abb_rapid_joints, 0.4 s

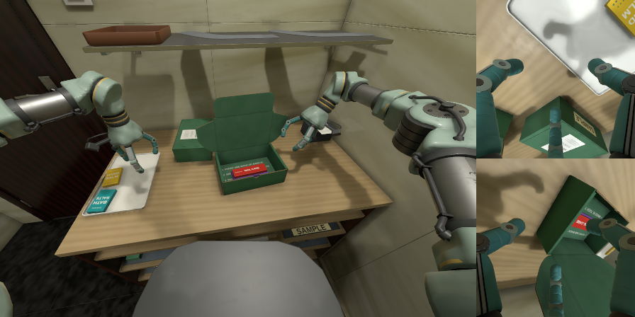R joints 99 30 -107 45 -79 108 51, 614 -219 130, -16 49 -86, -25 82 51, 86, tips 0 -51 146, 44 26 146, -44 25 146. L joints 105 53 -103 91 -115 108 85, 523 347 124, 0 -1 -100, 12 99 -1, 92, tips 0 54 147, 46 -27 147, -47 -27 147. Torso joints 257. Base. Head 0 43. Camera 109 1 517, 73 0 -69, 0 -100 0
T_ROB_R: MoveAbsJ [98.9,29.9,-107.0,45.3,-79.2,107.7,51.1], vmax, fine, tool0;
T_ROB_R: g_MoveTo 86.0;
T_ROB_R: Set_thumb [0.0,-51.3,146.3];
T_ROB_R: Set_index [44.0,25.8,146.3];
T_ROB_R: Set_middle [-43.9,25.4,146.4];
T_ROB_L: MoveAbsJ [105.5,53.0,-102.8,90.9,-115.4,108.0,85.2], vmax, fine, tool0;
T_ROB_L: g_MoveTo 91.6;
T_ROB_L: Set_thumb [0.0,54.0,147.1];
T_ROB_L: Set_index [46.2,-26.8,146.8];
T_ROB_L: Set_middle [-46.6,-27.2,146.8];
Set_torso [256.9];
Set_base [0.0,0.0,0.0];
Set_head [0.1,43.0];

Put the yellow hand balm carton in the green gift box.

T_ROB_R: MoveAbsJ [98.9,29.8,-107.0,45.2,-79.3,107.8,51.0], vmax, fine, tool0;
T_ROB_R: g_MoveTo 86.1;
T_ROB_R: Set_thumb [0.0,-51.3,145.8];
T_ROB_R: Set_index [43.9,25.9,146.2];
T_ROB_R: Set_middle [-44.1,25.4,146.4];
T_ROB_L: MoveAbsJ [105.3,57.5,-104.9,73.1,-117.1,109.7,82.4], vmax, fine, tool0;
T_ROB_L: g_MoveTo 91.7;
T_ROB_L: Set_index [46.3,-27.2,146.7];
T_ROB_L: Set_middle [-47.0,-27.3,146.8];
Set_base [0.0,0.1,0.0];
